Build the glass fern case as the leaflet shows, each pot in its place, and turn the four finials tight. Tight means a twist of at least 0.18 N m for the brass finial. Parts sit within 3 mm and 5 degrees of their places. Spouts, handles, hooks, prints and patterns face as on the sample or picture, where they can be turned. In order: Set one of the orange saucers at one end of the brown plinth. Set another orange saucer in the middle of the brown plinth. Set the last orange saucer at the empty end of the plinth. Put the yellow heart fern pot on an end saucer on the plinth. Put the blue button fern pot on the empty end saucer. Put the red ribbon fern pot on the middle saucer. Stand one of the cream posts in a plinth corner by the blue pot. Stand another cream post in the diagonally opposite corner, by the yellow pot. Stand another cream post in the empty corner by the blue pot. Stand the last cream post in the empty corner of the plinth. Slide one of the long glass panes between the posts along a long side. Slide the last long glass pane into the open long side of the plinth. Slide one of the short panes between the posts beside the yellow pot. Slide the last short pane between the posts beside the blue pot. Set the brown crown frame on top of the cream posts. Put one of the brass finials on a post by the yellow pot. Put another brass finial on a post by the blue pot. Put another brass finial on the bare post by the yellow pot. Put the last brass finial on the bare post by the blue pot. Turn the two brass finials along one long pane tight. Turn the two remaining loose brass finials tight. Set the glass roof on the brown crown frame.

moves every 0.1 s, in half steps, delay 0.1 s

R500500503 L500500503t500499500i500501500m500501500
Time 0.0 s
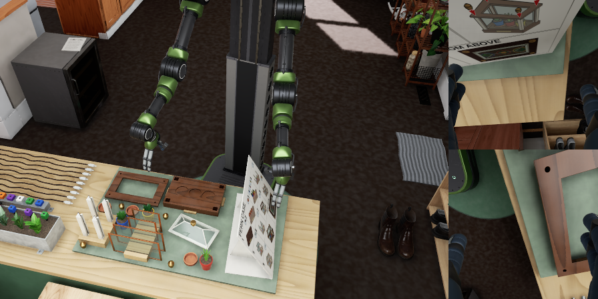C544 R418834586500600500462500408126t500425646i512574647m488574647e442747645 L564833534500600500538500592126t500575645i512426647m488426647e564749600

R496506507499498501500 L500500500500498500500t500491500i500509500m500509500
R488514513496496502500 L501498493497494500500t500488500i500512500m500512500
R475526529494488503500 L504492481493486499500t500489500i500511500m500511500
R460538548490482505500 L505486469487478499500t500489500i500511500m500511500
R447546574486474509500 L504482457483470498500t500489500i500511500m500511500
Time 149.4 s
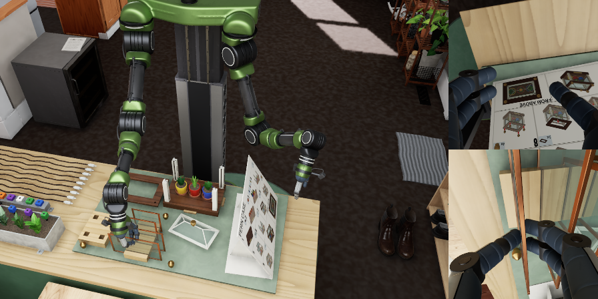C544 R412832470523597509519487597000t500492644i512506646m488507646e405766569 L580811518500600500456500410059t500539645i512462647m488462647e540798593

R497484503
R497472503
R499460501m500479489
R500448503
R502438504497498500500
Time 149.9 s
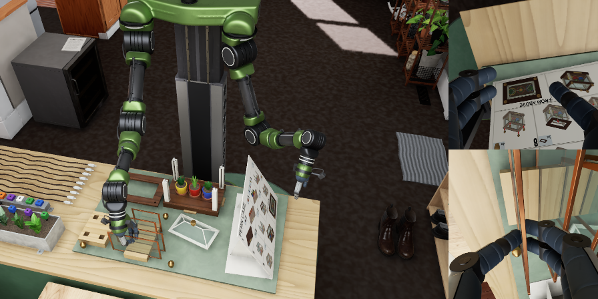C544 R411829470523597509519487597000t500492644i512506646m488506646e405767569 L580811518500600500456500410059t500539645i512462647m488462647e540798593

R506430511496498502500
R513422518493500502500
R524412530487500502500
R535406541483500503500
R544402555480500503500
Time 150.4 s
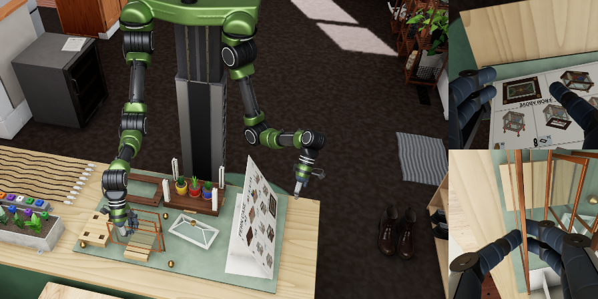C544 R414813472522598504518492598000t500492644i512506646m488506646e407774574 L580811518500600500456500410059t500539645i512462647m488462647e540798593

R553404566483500503500
R560414579486500503500
R568430591
R572450601497500500500
R575464607503500497500
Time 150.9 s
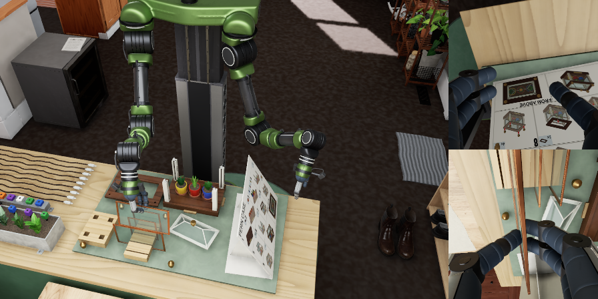C544 R424796484519598494519503598000t500492644i512506646m488506646e411782583 L580811518500600500456500410059t500539645i512462647m488462647e539798593

R580476611507500496500
R583482611510500495500
R586486611511500497500
R587486609513500498500
R588486608514500497500
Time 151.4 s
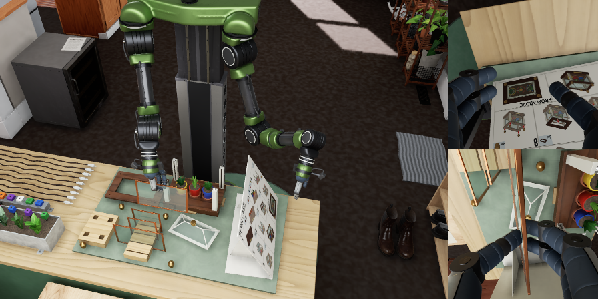C544 R441791506521598497519499598000t500492644i512506646m488506646e418790593 L580811518500600500456500410059t500539645i512462647m488462647e539798593

R588486605516498498500
R582488596514498497500
R573490585513498498500
R556492566510500498500
R537494548507500498500
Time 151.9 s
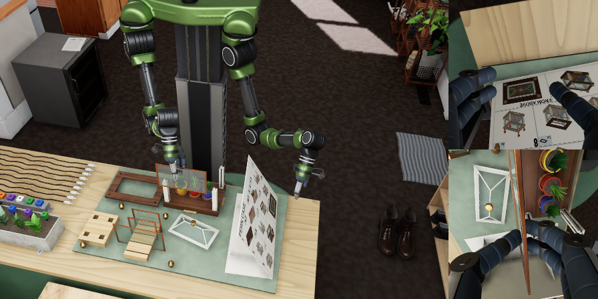C544 R459788527523597506518490598000t500492644i512506646m488506646e426792600 L580811518500600500456500410059t500539645i512462647m488462647e539798593

R519496529
hold
R502500507503500500500
hold
R500500503
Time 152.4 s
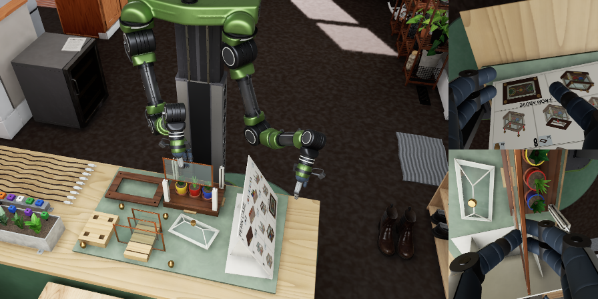C544 R463787532523597508518487598000t500492644i512506646m488506646e427793601 L580811518500600500456500410059t500539645i512462647m488462647e539798593

hold
hold
R500502503
R500502503501502499500
R500504506t500524486i500478488
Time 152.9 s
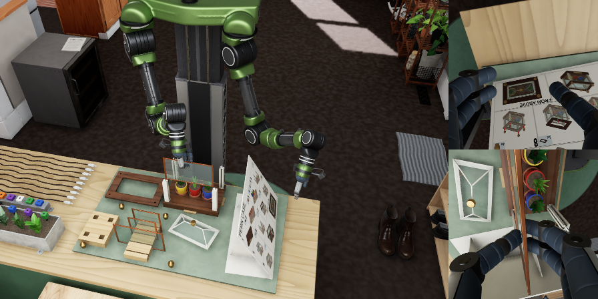C544 R464788532523597509518486597000t500492644i512506646m488506646e428792601 L580811518500600500456500410059t500539645i512462647m488462647e539798593

R499504504503502500500
R499506504503500500500
R500508503
R499512501
R497514503
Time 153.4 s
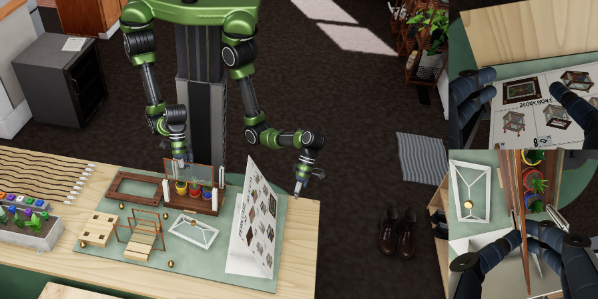C544 R464789532523597511519485597000t500492644i512506646m488506646e428792601 L580811518500600500456500410059t500539645i512462647m488462647e539798593

R497516503
R497514503
R497512503
hold
hold
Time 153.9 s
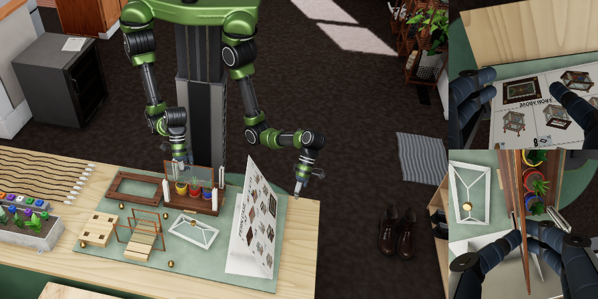C544 R464792532523597511519485597000t500492644i512506646m488506646e427794603 L580811518500600500456500410059t500539645i512462647m488462647e539798593

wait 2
R500502503
R500504503499500499500
R497504503
R497504503
R497506503
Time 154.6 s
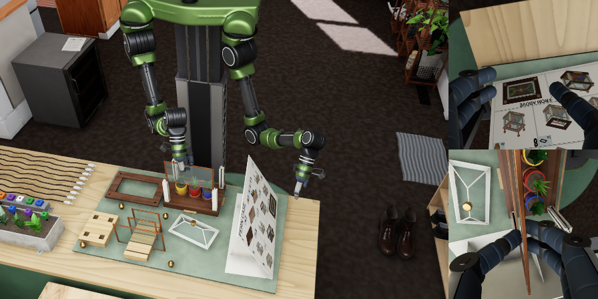C544 R464792532524597510519485597000t500492644i512506646m488506646e427794603 L580811518500600500456500410059t500539645i512462647m488462647e539798593

R497508503
R497510503
R497512503
R499512501
R499510501
